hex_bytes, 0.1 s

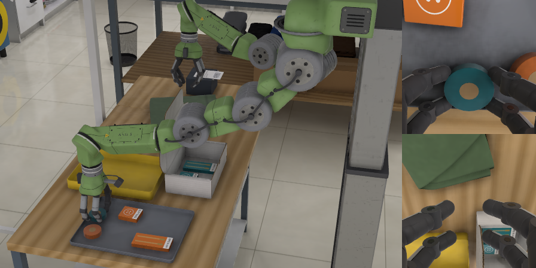R -52 919 1942, -4 99 -14, 97 1 -24, 28, tips 18 -22 146, 18 22 146, -18 22 146, -18 -22 146. L -319 1117 1452, 0 100 0, -24 0 -97, 36, tips 19 26 146, 18 -26 146, -18 -25 146, -18 26 146. Base. Camera 1141, 0 50 86, 100 1 0

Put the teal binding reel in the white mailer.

800800800800800800C668008008008008008008008008008008008007FC7FF73B800800800D598008008008008008008008008008007EE7F6800800800
